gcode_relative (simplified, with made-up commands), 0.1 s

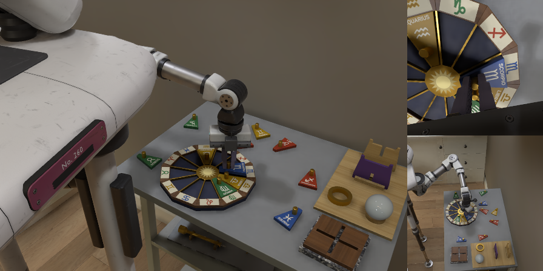R 558 -241 926, 0 0 -100, 36 -93 0, 11. Base. Camera -270 -455 1609, 78 27 -57, 34 -94 1

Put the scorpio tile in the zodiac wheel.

G91 G1 X-0.1 Y0.0 Z-3.6 A0.0 B0.0 C0.0 S0.4
